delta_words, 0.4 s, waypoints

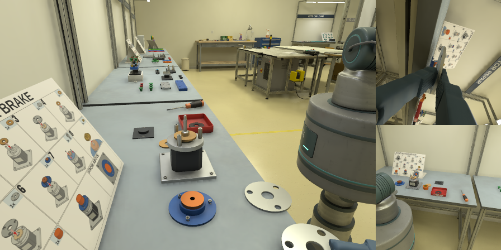R 254 348 276, -97 0 23, -1 -100 -1, 5. Base. Camera 376, 0 38 92, 100 0 0

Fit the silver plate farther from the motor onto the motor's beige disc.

R left 66 up 106 away 87 cw 12 close 5 B500500500
